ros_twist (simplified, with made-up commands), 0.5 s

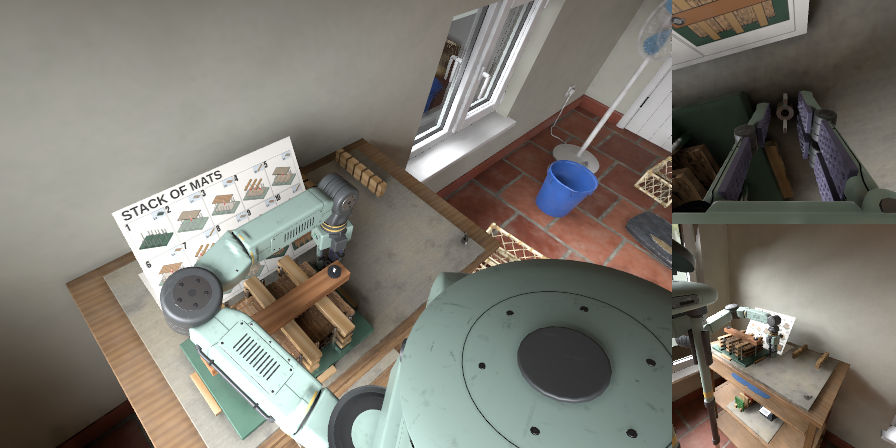R 420 -426 40, 0 0 -100, -70 -72 0, 29. Base. Camera 294 171 891, 13 -64 -76, -94 -31 11

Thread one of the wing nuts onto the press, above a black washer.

twist: {linear: {x: 0.000, y: 0.000, z: -0.009}, angular: {x: 0.00, y: 0.00, z: 0.00}}
gripper: {position: 0.000}
cmd_vel: {linear: {x: 0.000, y: 0.000}, angular: {z: 0.000}}
